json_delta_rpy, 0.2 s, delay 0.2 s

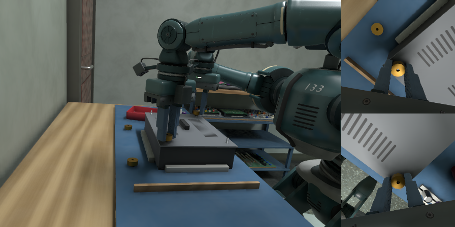R 383 -114 93, 0 0 -100, 82 -57 0, 23. L 529 123 92, 0 0 -100, -81 -58 0, 22. Base. Camera 648 643 272, -22 -94 -24, -97 20 10

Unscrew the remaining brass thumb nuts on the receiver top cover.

{"right": {"grip": 0.35}, "left": {"grip": 0.34}}
